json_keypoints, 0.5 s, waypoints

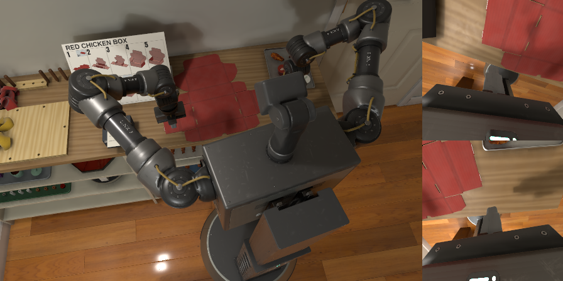R 395 -260 120, 0 0 -100, -7 -100 0, 0. L 443 213 120, 0 0 -100, -7 -100 0, 0. Base. Camera -205 249 1226, 43 -13 -90, -33 -94 -3
{"right": {"points": [395.2, -259.8, 240.2, 395.6, -250.2, 120.1, 394.2, -270.1, 120.2]}, "left": {"points": [443.0, 213.5, 239.7, 442.0, 203.4, 119.7, 443.5, 223.4, 119.7]}, "base": [0.0, 0.0, 0.000]}

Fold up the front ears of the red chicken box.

{"right": {"points": [408.2, -179.7, 201.2, 408.9, -169.9, 81.2, 407.3, -189.8, 81.2]}, "left": {"points": [441.6, 207.7, 187.2, 440.8, 197.6, 67.2, 442.4, 217.6, 67.2]}, "base": [-0.1, 0.0, 0.000]}
